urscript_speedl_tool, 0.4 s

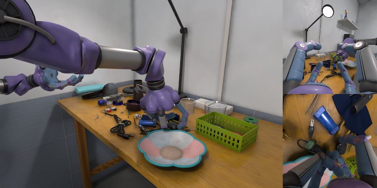R 84 327 627, 20 96 19, 98 -19 -7, 0, tips 0 35 117, 54 0 179, 0 55 179, 20 0 139. L -298 122 800, 96 -27 -7, -26 -75 -61, 83, tips 0 52 178, 51 0 179, 0 -51 179, -51 0 179. Camera 351, 0 29 96, 100 2 0

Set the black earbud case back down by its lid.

speedl(in_tool([0.019, 0.016, -0.128, 0.00, 0.00, 0.00]), a=5) # right
rq_move(253) # right
set_thumb([0.000, 0.000, 0.000]) # right
set_index([0.000, 0.000, 0.000]) # right
set_middle([0.000, 0.000, 0.000]) # right
set_ring([0.000, 0.000, 0.000]) # right
speedl(in_tool([0.000, 0.000, 0.000, 0.00, 0.00, 0.00]), a=5) # left
rq_move(146) # left
set_thumb([0.000, 0.000, 0.000]) # left
set_index([0.000, 0.000, 0.000]) # left
set_middle([0.000, 0.000, 0.000]) # left
set_ring([0.000, 0.000, 0.000]) # left
